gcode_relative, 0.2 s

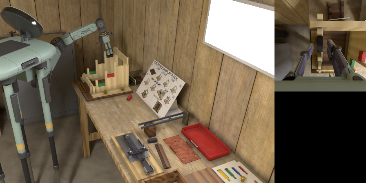R 826 -170 259, 20 -17 -97, -63 -78 0, 42. Base. Camera -982 -1281 1051, 80 37 -48, 44 -90 4

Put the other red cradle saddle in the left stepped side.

G91 G1 X-8.7 Y-5.7 Z20.4 A-0.1 B0.0 C2.0 S42.5
